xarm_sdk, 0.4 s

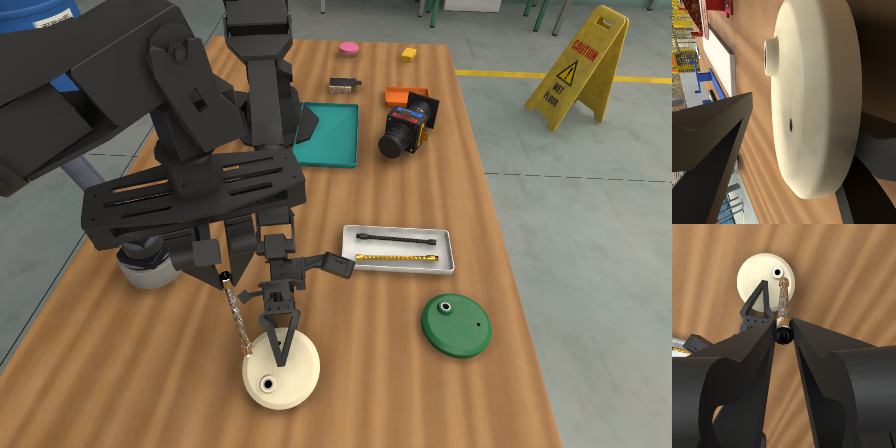R 266 -157 291, 1 -4 -100, -83 -55 2, 9. L 286 -118 40, 30 -81 -50, -17 48 -86, 37. Camera 408 -330 585, -15 65 -75, 97 24 1
right.set_servo_cartesian([265.9, -156.6, 290.8, 178.9, -2.2, -56.3])
right.set_gripper_position(122)
left.set_servo_cartesian([286.0, -118.0, 40.2, -120.3, 0.6, -159.7])
left.set_gripper_position(471)

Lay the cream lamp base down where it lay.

right.set_servo_cartesian([267.0, -160.3, 293.2, 180.7, -2.8, -93.6])
right.set_gripper_position(67)
left.set_servo_cartesian([286.5, -118.0, 36.7, -120.2, 0.7, -159.7])
left.set_gripper_position(849)
